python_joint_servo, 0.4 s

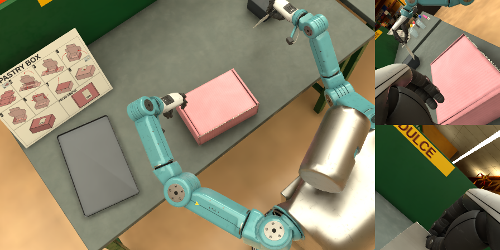R joints 53 19 8 94 20 -64 -4, 714 -379 193, 57 -3 -82, 82 -5 57, 0, tips 14 41 123, 19 51 125, 4 52 125. L joints 92 24 -50 51 97 -89 -67, 651 159 169, 9 -10 -99, -1 100 -10, 38, tips 15 -21 125, 21 -73 125, 4 -74 126. Torso joints 195. Base. Camera 66 491 1527, 34 -22 -91, -65 -76 -6
right.servo_j([0.934, 0.339, 0.136, 1.638, 0.342, -1.126, -0.069])
right.gripper.move(0.000)
right.move_thumb(0.014, 0.041, 0.123)
right.move_index(0.019, 0.051, 0.125)
right.move_middle(0.004, 0.052, 0.125)
left.servo_j([1.614, 0.415, -0.879, 0.890, 1.692, -1.550, -1.162])
left.gripper.move(0.038)
left.move_thumb(0.015, -0.021, 0.125)
left.move_index(0.021, -0.073, 0.125)
left.move_middle(0.004, -0.074, 0.126)
torso.move(0.195)
base.move(0.000, 0.000, 0.000)

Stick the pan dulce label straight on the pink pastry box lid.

right.servo_j([1.019, 0.229, -0.028, 1.778, 0.181, -1.550, 0.118])
right.move_thumb(0.016, 0.055, 0.118)
right.move_index(0.020, 0.039, 0.120)
right.move_middle(0.004, 0.048, 0.122)
left.servo_j([1.614, 0.415, -0.878, 0.891, 1.692, -1.550, -1.162])
left.gripper.move(0.037)
left.move_thumb(0.015, -0.021, 0.124)
